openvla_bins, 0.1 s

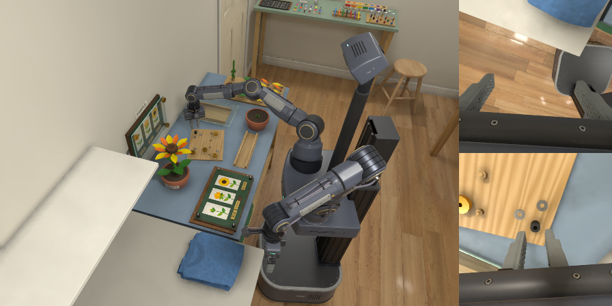R -193 -150 1906, -2 69 72, -95 22 -24, 25. L 135 345 1172, -2 69 72, 4 -72 69, 110. Base. Camera 1335, 2 -69 -72

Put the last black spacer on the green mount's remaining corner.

128 134 134 128 128 128 58 128 128 128 128 128 128 255 128 128 128
